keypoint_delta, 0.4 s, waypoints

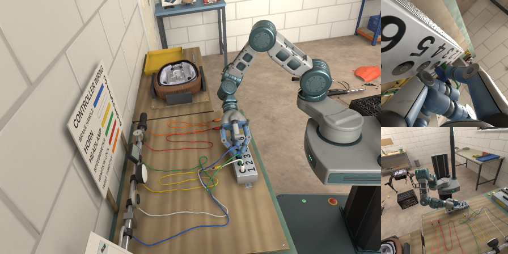R 94 715 773, 5 51 -86, 3 -86 -50, 0, tips 0 18 133, 14 0 159, 0 -20 97, -14 0 159. Base. Camera 790, -7 60 80, 99 12 0

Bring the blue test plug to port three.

R500505497500501500500501500t500507494i487500493m500496501r514500493
